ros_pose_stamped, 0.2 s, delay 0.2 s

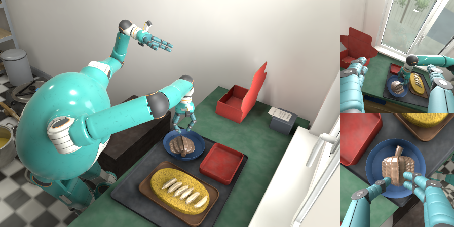R 496 82 114, 5 -19 -98, -97 -24 0, 26, tips 0 -22 146, 12 21 147, -12 21 147. L 363 322 410, 85 -49 -18, -42 -84 34, 126, tips 0 75 145, 12 -74 147, -12 -74 147. Base. Camera 439 -921 986, -1 79 -62, 100 6 6
right_pose: {position: {x: 0.4959, y: 0.0822, z: 0.1135}, orientation: {x: 0.783, y: -0.614, z: 0.078, w: 0.059}}
right_gripper: {position: 0.0260}
right_thumb: {thumb_x: 0.0000, thumb_y: -0.0219, thumb_z: 0.1458}
right_index: {index_x: 0.0115, index_y: 0.0210, index_z: 0.1467}
right_middle: {middle_x: -0.0115, middle_y: 0.0214, middle_z: 0.1466}
left_pose: {position: {x: 0.3629, y: 0.3222, z: 0.4103}, orientation: {x: 0.765, y: -0.065, z: 0.580, w: 0.272}}
left_gripper: {position: 0.1261}
left_thumb: {thumb_x: 0.0000, thumb_y: 0.0751, thumb_z: 0.1454}
left_index: {index_x: 0.0115, index_y: -0.0741, index_z: 0.1465}
left_middle: {middle_x: -0.0115, middle_y: -0.0741, middle_z: 0.1465}
base: {forward: 0.0000, left: 0.0000, turn_left: 0.000}

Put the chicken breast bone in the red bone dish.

right_pose: {position: {x: 0.4980, y: 0.0733, z: 0.1021}, orientation: {x: 0.790, y: -0.613, z: 0.022, w: 0.015}}
right_gripper: {position: 0.0242}
right_thumb: {thumb_x: 0.0000, thumb_y: -0.0209, thumb_z: 0.1458}
right_index: {index_x: 0.0115, index_y: 0.0200, index_z: 0.1467}
right_middle: {middle_x: -0.0115, middle_y: 0.0213, middle_z: 0.1466}
left_pose: {position: {x: 0.3629, y: 0.3223, z: 0.4102}, orientation: {x: 0.765, y: -0.065, z: 0.580, w: 0.272}}
base: {forward: -0.0001, left: 0.0001, turn_left: 0.000}
